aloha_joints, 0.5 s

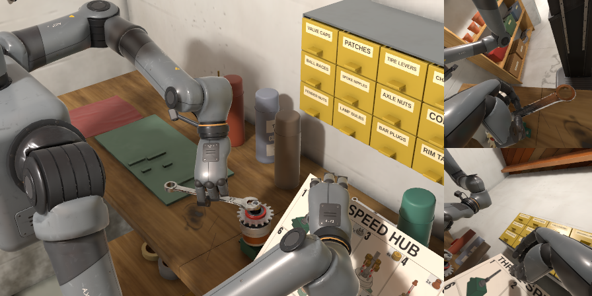R joints -11 22 41 120 109 -71 -56, 472 -359 1131, 62 55 -56, 40 39 83, 12, tips 17 32 124, 25 61 124, 6 61 124, -14 61 121. L joints 87 33 -82 110 104 -58 -49, 396 -120 1034, 20 6 -98, 69 70 18, 4, tips 17 -31 108, 25 -58 110, 6 -44 64, -14 -42 56. Torso joints 754. Base. Camera -139 -918 1780, 48 69 -54, 80 -60 -5
[1.521, 0.574, -1.438, 1.921, 1.820, -1.006, -0.847, 0.04, 0.017, -0.031, 0.108, 0.025, -0.058, 0.110, 0.006, -0.044, 0.064, -0.014, -0.042, 0.056, -0.184, 0.383, 0.709, 2.098, 1.905, -1.241, -0.986, 0.13, 0.017, 0.032, 0.124, 0.025, 0.061, 0.124, 0.006, 0.061, 0.124, -0.014, 0.061, 0.121, 0.754, 0.000, 0.000, 0.000]

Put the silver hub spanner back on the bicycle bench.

[1.518, 0.595, -1.441, 1.957, 1.812, -0.999, -0.831, 0.00, 0.018, -0.037, 0.105, 0.025, -0.052, 0.107, 0.006, -0.044, 0.063, -0.014, -0.042, 0.056, -0.184, 0.382, 0.709, 2.099, 1.905, -1.240, -0.985, 0.13, 0.017, 0.032, 0.123, 0.025, 0.061, 0.125, 0.006, 0.061, 0.125, -0.014, 0.061, 0.121, 0.754, 0.000, 0.000, 0.000]
